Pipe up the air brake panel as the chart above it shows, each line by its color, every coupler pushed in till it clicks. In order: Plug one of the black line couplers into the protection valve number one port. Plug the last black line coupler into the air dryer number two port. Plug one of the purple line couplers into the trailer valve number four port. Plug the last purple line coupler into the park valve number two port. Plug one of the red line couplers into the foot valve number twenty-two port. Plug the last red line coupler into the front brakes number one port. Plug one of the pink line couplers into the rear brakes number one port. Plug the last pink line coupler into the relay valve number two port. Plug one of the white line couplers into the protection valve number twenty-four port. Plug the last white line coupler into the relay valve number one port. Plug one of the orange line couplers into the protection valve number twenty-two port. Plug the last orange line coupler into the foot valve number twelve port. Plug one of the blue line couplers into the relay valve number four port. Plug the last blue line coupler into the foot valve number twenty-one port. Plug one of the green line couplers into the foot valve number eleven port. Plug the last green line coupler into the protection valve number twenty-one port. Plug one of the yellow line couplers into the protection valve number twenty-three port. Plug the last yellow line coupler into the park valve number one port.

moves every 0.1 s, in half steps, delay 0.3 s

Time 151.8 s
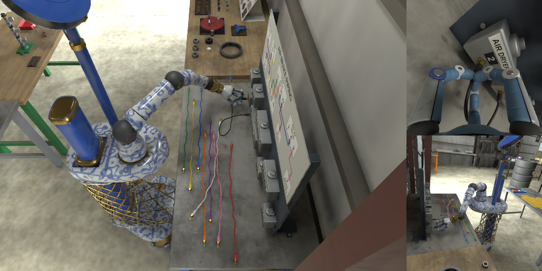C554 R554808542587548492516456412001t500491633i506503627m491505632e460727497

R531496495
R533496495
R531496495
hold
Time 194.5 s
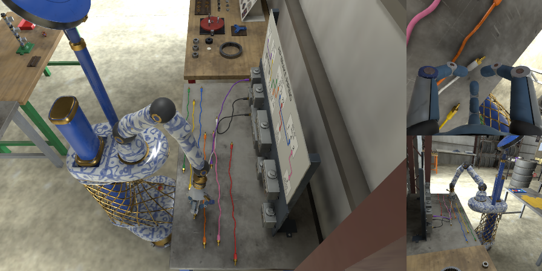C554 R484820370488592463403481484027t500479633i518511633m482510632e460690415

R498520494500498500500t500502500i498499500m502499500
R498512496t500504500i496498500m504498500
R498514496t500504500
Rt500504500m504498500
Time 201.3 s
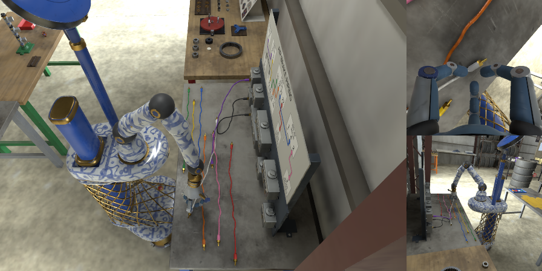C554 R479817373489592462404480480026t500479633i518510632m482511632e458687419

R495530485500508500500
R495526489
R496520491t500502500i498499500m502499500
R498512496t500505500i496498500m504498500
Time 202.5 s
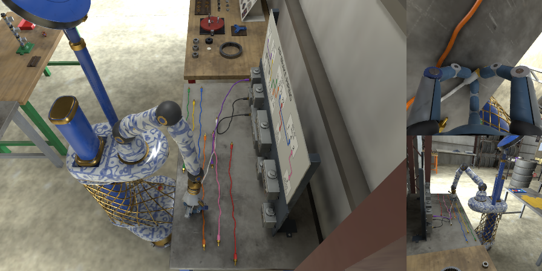C554 R477825368486592463403480487019t500485632i518510629m486509632e464694415

R501504502498500501500i492496499e508506514
R501500502487500506500e528516549
R501496502474500509500t500505498i495498501m508494495
R503494501466498513500t500506497
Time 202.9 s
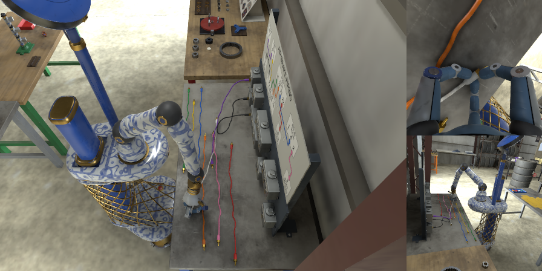C554 R477826368486592462403480487015t500486631i515508627m488508631e464694417

R501494502464498513500m509493494
R501494502464500511500
R503492501464500511500
R503492501464498511500t500506496i499499500m508492493
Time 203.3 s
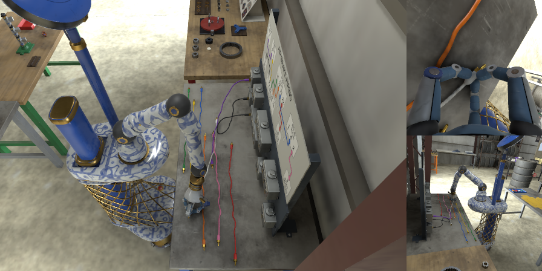C554 R477824368478578442405468493011t500486632i511506628m489508632e473701434

R501492502466498513500
R501484502477500508500
R500476500t500505497i501500501m506491494
R499482498i503501502m504492495
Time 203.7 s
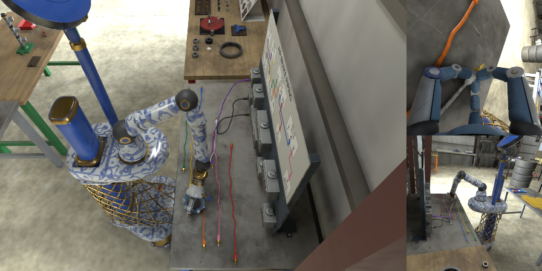C554 R477822368473562426408461500011t500486632i511506628m489508632e479712450

hold
R500500500m504492495
Ri501500501
hold
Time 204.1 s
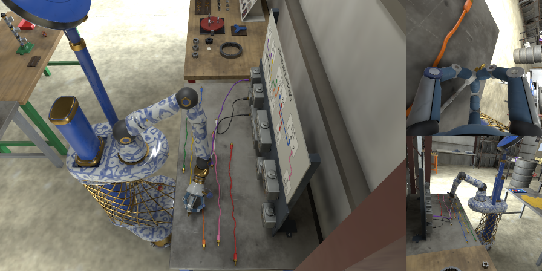C554 R477819368472559424409460502012t500486632i512507629m489508632e478711451

Rt500504498i501500501m504493496
R503490503502498499500i500500501
R511472504504498498500
R517452508507498497500
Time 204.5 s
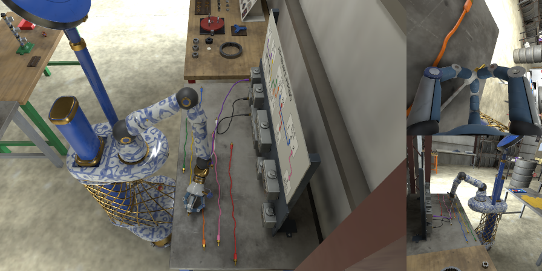C554 R477819368472559424409460502013t500486632i513507630m488508632e478711452

R524434511510496498500
R530420518510494498500
R531412526508494499500i500500499e434420489
R529410537506492498500t500505497i499499499m505493495e432428499
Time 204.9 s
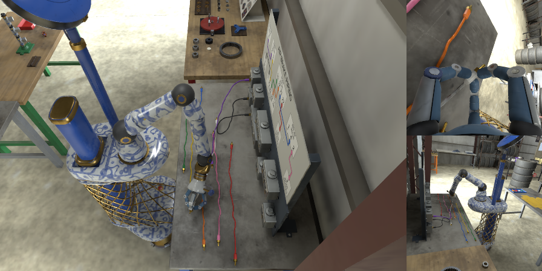C554 R481807370476564427408461497013t500486632i513507630m488507633e472700449

R528410544504492498500i498499498m506492494e432438504
R528414549502492499500t500506496
R530416550501490502500
R540422548499486503500i500500501
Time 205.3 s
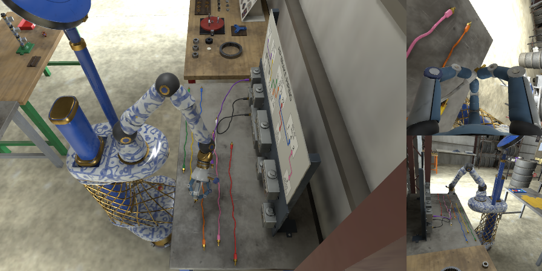C554 R488788378481567428407464490013t500486632i512506629m488507632e457684448

R555430541498482501500
R569442533498478501500
R571458523498476501500
R563472514500480500500
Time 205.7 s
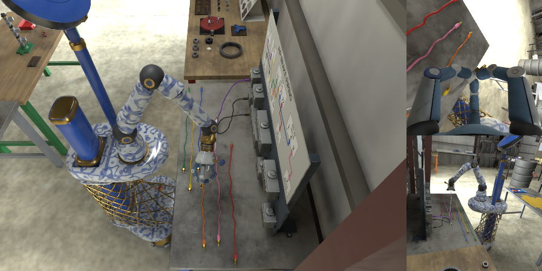C554 R496773387488567427409463481012t500486632i512506629m488507632e446676448

R545482509500484500500
R528488505500490500500t500505497i502501501
Rt500504498i503501502m505494495
hold
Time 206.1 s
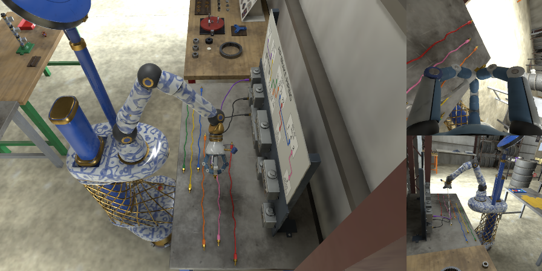C554 R510766391499567426413462467012t500486632i512506629m488507632e446676448

hold
Rm505494496
R500510496
R500526485
R500546474
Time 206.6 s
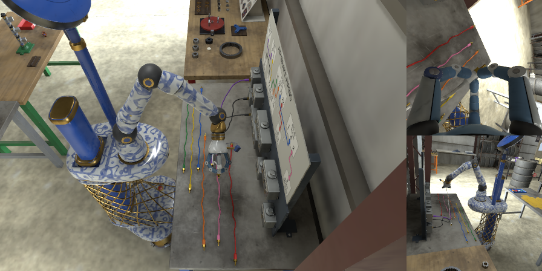C554 R511766391500567426414463466014t500486632i514507630m488507633e446676448

R498564466500502500500
R497578458500504500500i499500499m505494495
R494588452502506499500t500505497i498499499e558546503
R486590454504510498500t500506496m506493494
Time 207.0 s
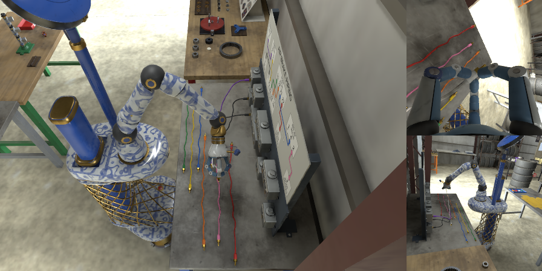C554 R511773387500567426414462467014t500486633i514507630m488507633e452680448

R474588459504520498500i498498499
R461582465506528498500
R452576471507532497500m506492494
R446566476509534496500
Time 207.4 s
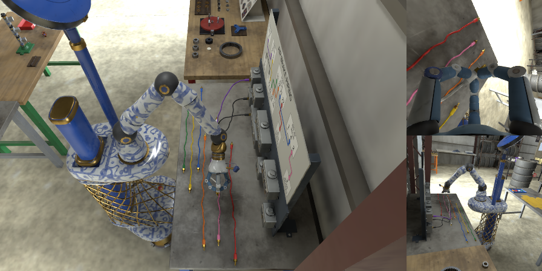C554 R508792377494568427411463473013t500486632i513506630m488507633e465691447

R441560480510536498500
R436552484510534498500
R433546488509534496500i500501501
R441542491507530497500
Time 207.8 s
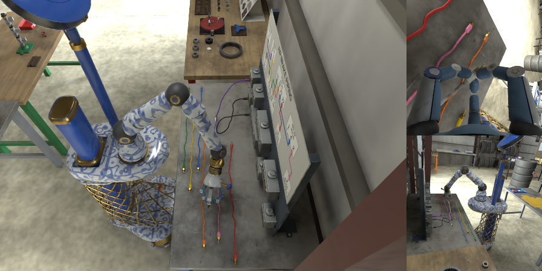C554 R497808371478571433406465493012t500486632i513505629m488507633e472699440

R456542493506522498500
R474538496506512498500t500504498i501501501m505493495e509518470
R488532498i502501501m505494495e510518478
R497522499t500502499i501500501m503497498e509514492
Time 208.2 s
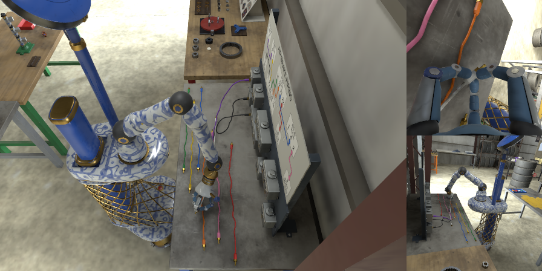C554 R484819369466576444406467513012t500486632i512506629m488507633e475703434

R498512501500500500500t500500499i499499499m500500501e506508498
Rt500498500i500500499m499500500
Ri501501499m498500499
Rt500496501i502502500m498500499
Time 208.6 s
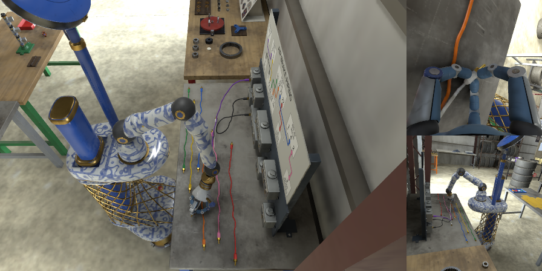C554 R482824369465577446406469516013t500486632i513506630m488509633e476705431

Rt500495501i503502500m497500499
Rt500492502i504503502m495501500
R500506500t500491503m495501500
Rt500490503i502502502m497501500
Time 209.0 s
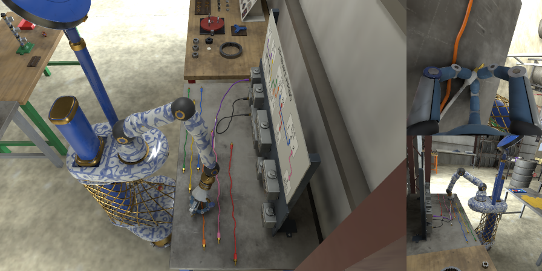C554 R481824369466577447406470516016t500485631i514507629m486510633e476705431

Rt500490504i501501502m499501500
Rt500490504
Rt500489504
R504504500503500503500t500489504
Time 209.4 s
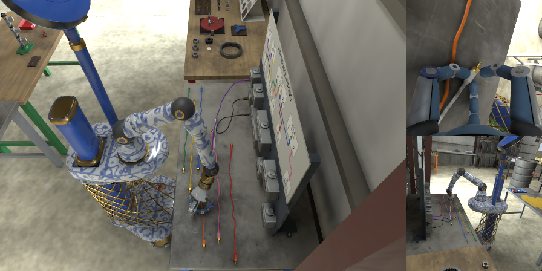C554 R481824369466577447406469516024t500482630i518510632m481511633e475705431

R508500503508500499500
R509492505513498494500t500491504
R508484508520498491500
R503478507524500490500t500497502
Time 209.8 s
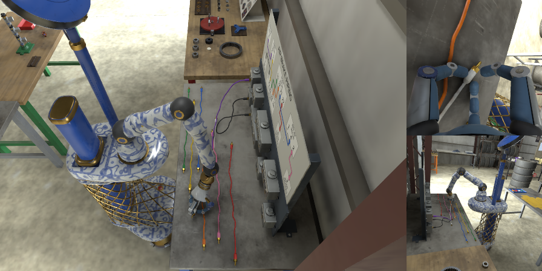C554 R482823369468580450405471515029t500475633i518510633m481511633e474703429

R505476507523500488500t500505499e453456446
R505478507519500489500t500507498e454464450
R504484505514500492500t500506498
R503490503510500493500t500503498
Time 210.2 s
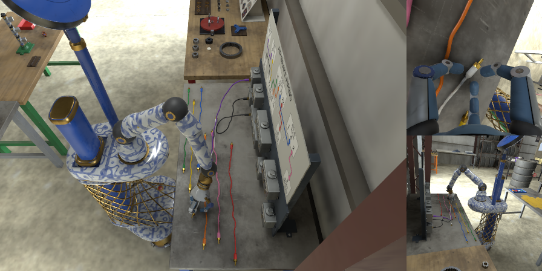C554 R483820371474588461403477511031t500472635i518510633m481511633e466695421

Rt500502499
hold
hold
R501482506
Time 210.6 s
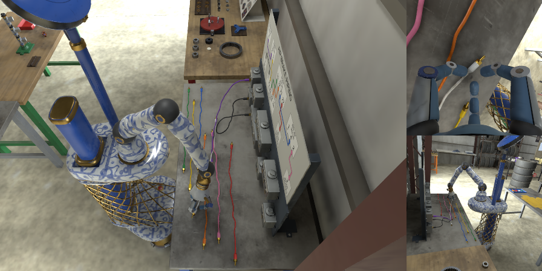C554 R484817372479592468402481509027t500478633i518510633m481511633e461691416

R504466518500496500500
R513472545502490499500
R521488569504484498500
R527498587504482498500
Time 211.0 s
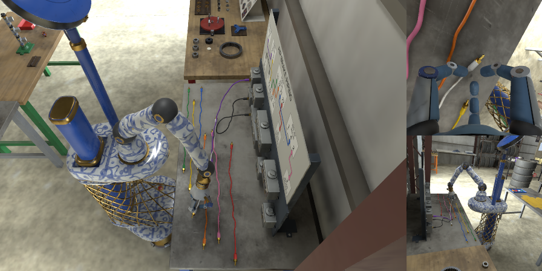C554 R484814374479592467402481508027t500479633i518510633m481511633e459688417

R529502596504480498500
R530502598506478498500
R528502599506478499500
R528504599506478499500
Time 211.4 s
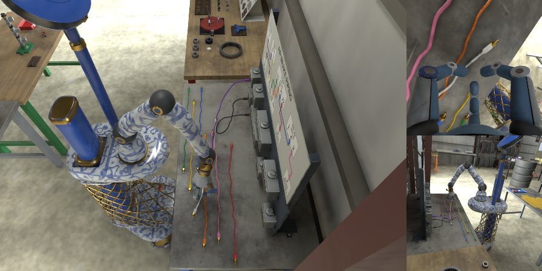C554 R490812391485593467402482495027t500479633i518510633m481511633e458686425

R529506596506480498500
R526512585506482498500e512508538
R521522569506484499500
R514532542506488499500
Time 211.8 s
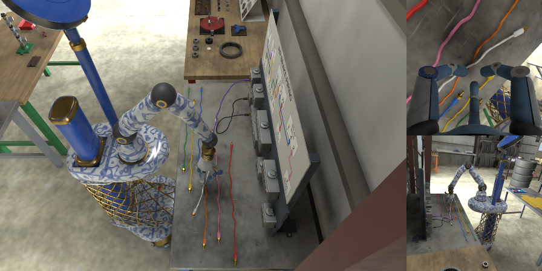C554 R497814415492595469404484477027t500479633i518510633m481511633e459685433

R506538519506492499500
R501536506504496498500
R503532503504496498500
R512524502502494499500
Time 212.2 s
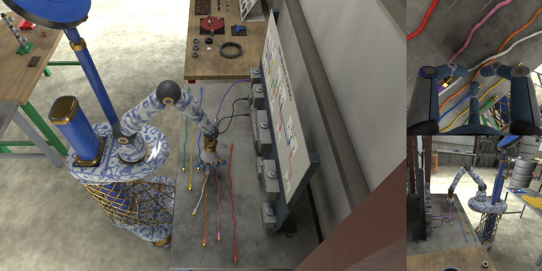C554 R500820423494596471406485469027t500479633i518510633m481511633e464689437

R522516501502492499500
R529508501502492499500
R532506499500492500500
R534506498500490500500t500497501
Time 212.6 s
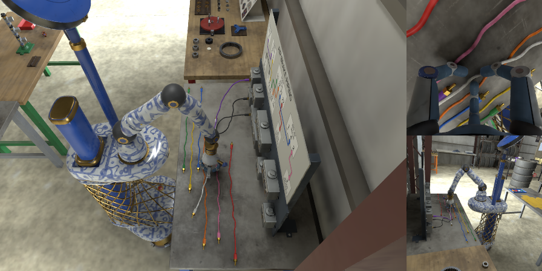C554 R503825423496596473408486465026t500480632i518510633m481511633e467693437

R537504499500490500500t500496502
R537504499500490500500t500495503
R536504497500490500500t500495503m500499500
R534504498498490501500t500495503
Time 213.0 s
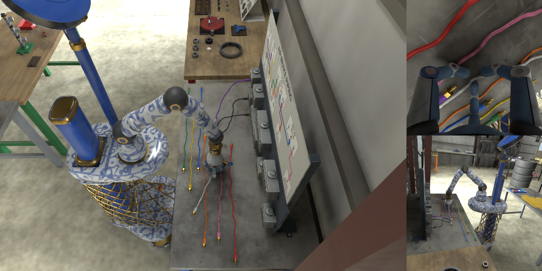C554 R510825423498596473410487458025t500481631i518510633m481511633e469696435

R530498500498492501500t500495503
R511480506494496501500t500495503
R489464516492500501500t500496503
R471462543489506500500t500500501
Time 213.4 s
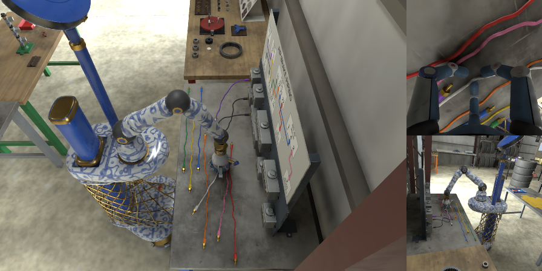C554 R517825423500596473413487452027t500479632i518510633m481511633e471698434

R460476570489510500500t500502499e481480567
R460486578489510500500t500503498
R466488572490510502500
R473490553493508503500
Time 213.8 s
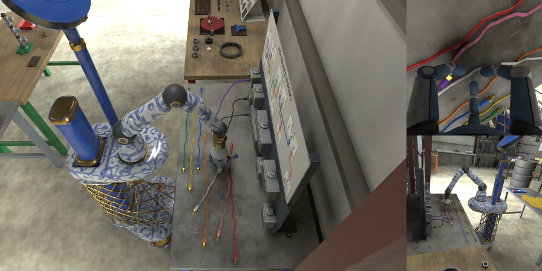C554 R512819432499594466412484456028t500477634i518510633m481510633e467693443

R482494538496506502500
R489498520
hold
hold
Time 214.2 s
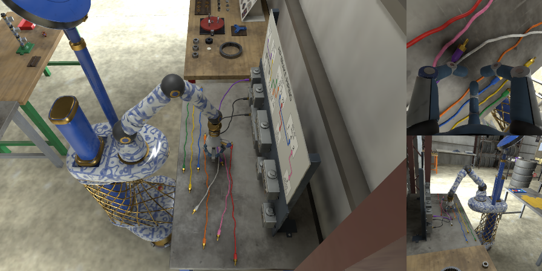C554 R506817444496592462409481462027t500478633i518510633m481510633e465692452

hold
R511500495502494499500
R520502491506486499500
R530506485511480500500
R536506482515476500500
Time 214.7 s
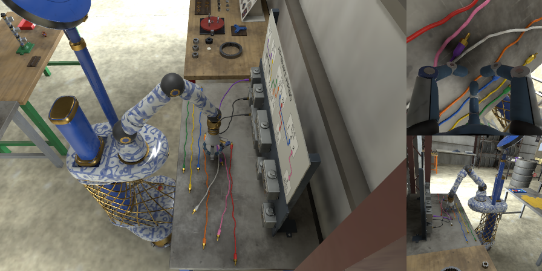C554 R506817445496592462409481462027t500478633i518510633m481510633e465692452

R538506481516474502500
R538508481513474501500
R529516487511482500500
R517524493509490500500
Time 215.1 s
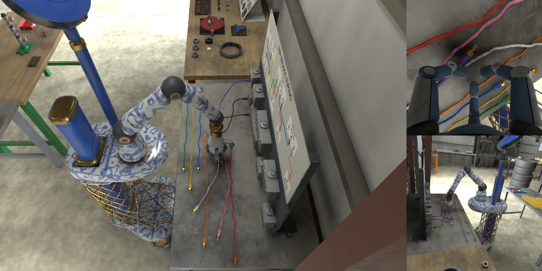C554 R513818442502595469417484447027t500478633i518510633m481510633e467693444

R505526496
R497526499
R489516500500506500500
R487506499500512500500
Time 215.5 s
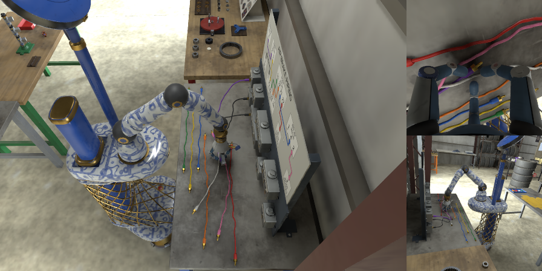C554 R518822439504597477424488437027t500478633i518510633m481510633e470696439

R484500498499514498500
R484500498500512500500m500501501
R484500498500512500500
R484500498500512500500
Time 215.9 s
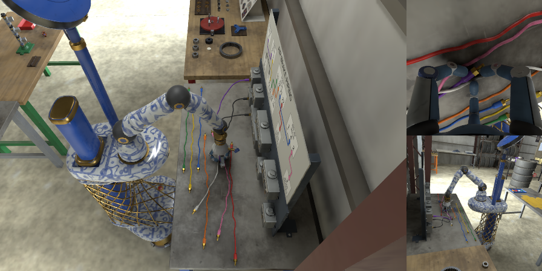C554 R516825439503597476420488441026t500479633i518510633m482510632e470696440

R484500498498512501500
R484500498498512501500
R484502498500512500500
R484502498500514500500
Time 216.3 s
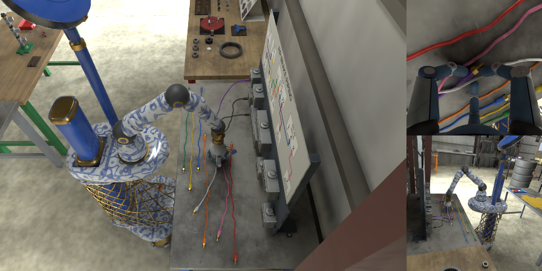C554 R512825439501597476415488449027t500478633i518510633m482511633e469696441

R485500500500514500500
R487500501501512502500
R487500501501512502500
R487500501498512501500e499500494
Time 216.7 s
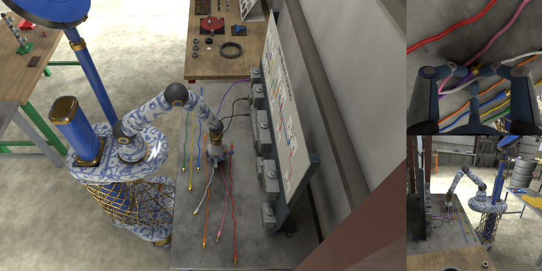C554 R509825439499597476410489458027t500478633i518510633m482511633e469695442

R487500501498512501500t500501500e499500494
R487500501500512500500
R488500503500512500500
R488500503500512500500
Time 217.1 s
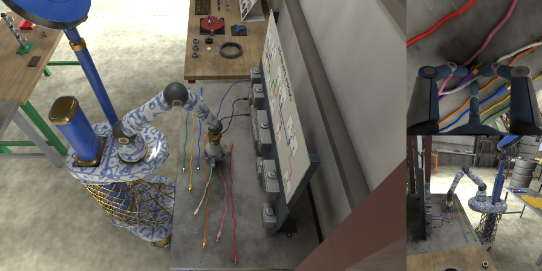C554 R506825439496597476407488466027t500479633i518510633m482511633e468694441

R487500501500512500500
R487500501500512500500
R487500501500512500500e502500488
R487500501500512500500e502502484
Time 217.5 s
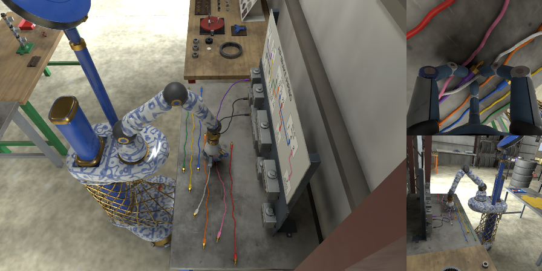C554 R504825440495597477404488474026t500479633i518510633m482511633e468694441

R487500501501512502500t500499500e499500494
R489498500501512502500e498498501
R492490501498512501500e496494500
R496480502496510502500e491490500
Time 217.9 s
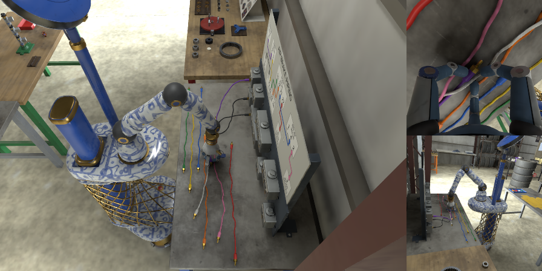C554 R501825440493597477402488483026t500479633i518510633m482511633e468694440

R501470502496504502500
R504468500494500502500
R506478499496500502500
hold
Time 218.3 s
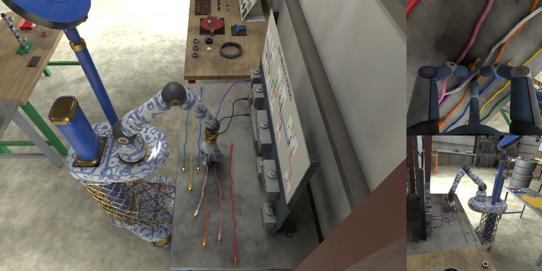C554 R500821440490597476401487490027t500478633i518510633m482511633e466691440

hold
hold
R499482498
R499464492
